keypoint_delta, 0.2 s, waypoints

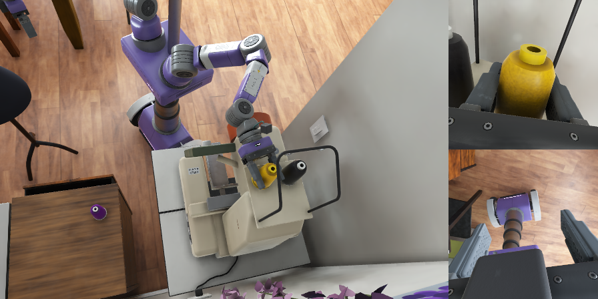R -547 942 826, 0 100 0, -59 0 81, 94. L 284 805 249, 42 9 -90, -91 0 -42, 55. Camera 1513, 17 91 38, 98 -18 0

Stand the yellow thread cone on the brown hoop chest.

R500500500 L499469500509500505491500497
